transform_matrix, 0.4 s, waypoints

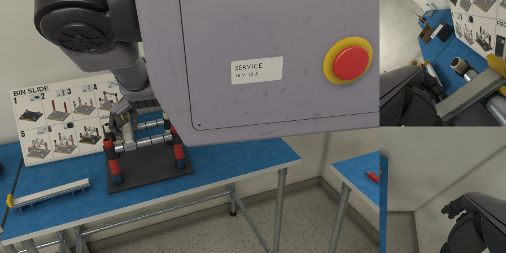R 606 -246 1098, -6 -19 -98, 86 -50 4, 96, tips 15 -12 123, 26 105 124, 5 106 125, -16 106 122, -40 102 103. L 548 331 1001, -20 -5 -98, 22 -98 0, 32, tips 15 -23 124, 23 -70 125, 5 -70 125, -12 -43 56, -28 -40 51. Base. Camera -366 105 1558, 85 1 -53, -5 -99 -9
right matrix: 0.502 0.862 -0.064 0.606 0.842 -0.504 -0.194 -0.246 -0.199 0.043 -0.979 1.098; gripper: 0.096; thumb: 0.015 -0.012 0.123; index: 0.026 0.105 0.124; middle: 0.005 0.106 0.125; ring: -0.016 0.106 0.122; little: -0.040 0.102 0.103
left matrix: 0.954 0.221 -0.203 0.548 0.215 -0.975 -0.050 0.331 -0.209 0.004 -0.978 1.001; gripper: 0.032; thumb: 0.015 -0.023 0.124; index: 0.023 -0.070 0.125; middle: 0.005 -0.070 0.125; ring: -0.012 -0.043 0.056; little: -0.028 -0.040 0.051
base: 0.000 0.000 0.000

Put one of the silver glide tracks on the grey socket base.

right matrix: 0.502 0.862 -0.064 0.606 0.842 -0.504 -0.194 -0.246 -0.199 0.044 -0.979 1.099
left matrix: 0.955 0.216 -0.204 0.551 0.210 -0.976 -0.051 0.333 -0.210 0.006 -0.978 1.021; gripper: 0.035; thumb: 0.015 -0.021 0.124; index: 0.023 -0.073 0.125; middle: 0.005 -0.073 0.125; little: -0.027 -0.040 0.051
